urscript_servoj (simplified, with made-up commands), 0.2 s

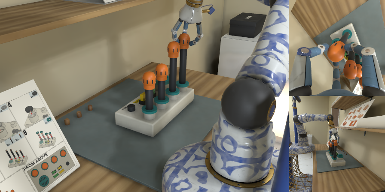R joints 98 58 89 81 -62 76 -134, 429 -440 1104, 28 -15 -95, -45 85 -27, 46, tips 0 -32 146, 27 15 144, -27 13 146. Torso joints 560. Base. Camera -70 606 1433, 49 -75 -45, -84 -54 -2
servoj([1.7066, 1.0047, 1.5588, 1.4183, -1.0795, 1.3289, -2.3467])
rq_move(172)
set_thumb([0.000, -0.032, 0.146])
set_index([0.027, 0.015, 0.144])
set_middle([-0.027, 0.013, 0.146])
set_torso([0.560])
set_base([0.000, 0.000, 0.0000])

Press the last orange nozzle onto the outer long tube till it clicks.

servoj([1.6741, 0.9716, 1.5994, 1.3140, -1.0527, 1.4212, -2.3846])
rq_move(140)
set_thumb([0.000, -0.041, 0.146])
set_index([0.035, 0.021, 0.145])
set_middle([-0.036, 0.019, 0.146])
